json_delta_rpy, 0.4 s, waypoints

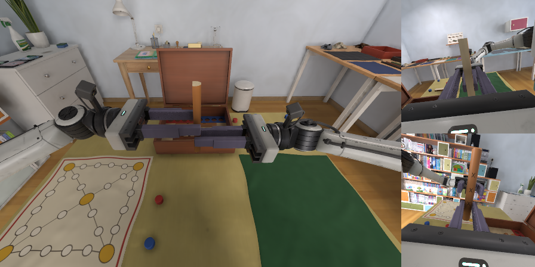R 423 3 179, -1 100 0, 100 1 0, 22. L 423 12 226, 1 -100 0, -100 -1 0, 45. Base. Head 0 42. Camera 154 0 432, 74 0 -67, 0 -100 0

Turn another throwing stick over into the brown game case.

{"right": {"position": {"x": -0.3, "y": 0.0, "z": 0.2}, "rotation": {"roll": 0.5, "pitch": 0.0, "yaw": -0.1}, "grip": 0.00}, "left": {"position": {"x": 0.0, "y": 7.0, "z": -0.1}, "rotation": {"roll": 0.0, "pitch": 0.3, "yaw": 0.0}}, "base": {"forward": -0.5, "left": 0.0, "turn_left": 0.0}, "head": {"pan": 0.0, "tilt": -0.4}}
